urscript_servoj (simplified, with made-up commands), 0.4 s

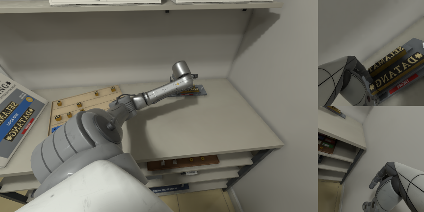R joints 7 42 6 144 54 -99 15, 468 -332 911, 0 0 -100, 91 42 0, 21, tips 14 24 134, 17 77 135, 7 47 80, -11 43 71. L joints 28 48 -17 91 18 -92 71, 663 545 837, 0 0 -100, -57 -82 0, 21, tips 14 -25 134, 17 -77 136, 7 -47 80, -11 -43 71. Torso joints 670. Base. Head 50 43. Camera 107 64 1374, 47 56 -68, 77 -64 0
right: servoj([0.1238, 0.7389, 0.1073, 2.5085, 0.9396, -1.7343, 0.2652])
right: rq_move(203)
right: set_thumb([0.014, 0.024, 0.134])
right: set_index([0.017, 0.077, 0.135])
right: set_middle([0.007, 0.047, 0.080])
right: set_ring([-0.011, 0.043, 0.071])
left: servoj([0.4810, 0.8391, -0.2913, 1.5870, 0.3187, -1.6118, 1.2324])
left: rq_move(202)
left: set_thumb([0.014, -0.025, 0.134])
left: set_index([0.017, -0.077, 0.136])
left: set_middle([0.007, -0.047, 0.080])
left: set_ring([-0.011, -0.043, 0.071])
set_torso([0.670])
set_base([0.000, 0.000, 0.0000])
set_head([0.8714, 0.7516])

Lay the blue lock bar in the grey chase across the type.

right: servoj([0.2789, 0.7056, -0.1253, 2.4588, 0.7966, -1.7365, 0.4018])
right: rq_move(201)
right: set_index([0.016, 0.077, 0.135])
right: set_middle([0.007, 0.047, 0.081])
right: set_ring([-0.011, 0.043, 0.072])
left: servoj([0.4623, 0.8633, -0.2689, 1.7615, 0.3649, -1.6949, 1.1867])
left: set_index([0.016, -0.077, 0.136])
left: set_ring([-0.011, -0.044, 0.071])
